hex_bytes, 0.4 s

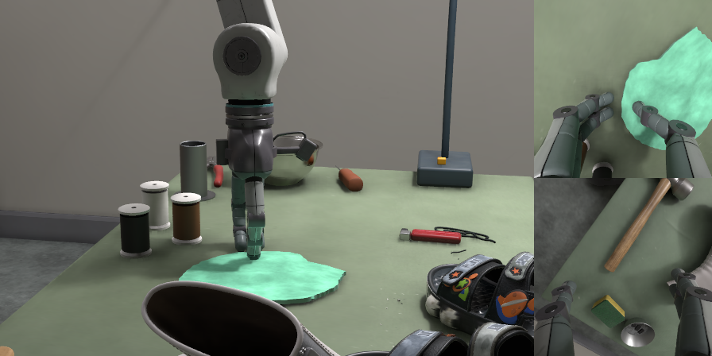R -257 223 279, 0 100 0, 83 0 56, 126, tips 0 -75 146, 12 74 147, -12 74 147. L -20 349 989, 1 100 -9, 13 -9 -99, 25, tips 0 22 145, 12 -20 147, -12 -20 147. Camera 367, 0 26 97, 100 0 0

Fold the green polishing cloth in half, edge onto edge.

8007FF800800800800000800800800800800800800800800805828817800800800E5080079E7DA80085E7EA80085F7EB
